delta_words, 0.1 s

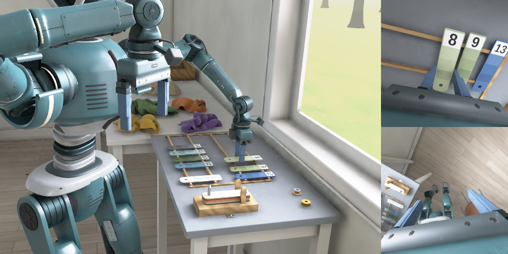R -86 256 796, 0 100 0, -53 0 -85, 110. L 208 629 1473, 1 100 0, 22 0 -98, 39. Base. Camera 668, 1 33 94, 100 -3 0

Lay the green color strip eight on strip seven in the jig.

R right 0 L left 13 up 18 near 45 tipaway 0 close 6 B500500500
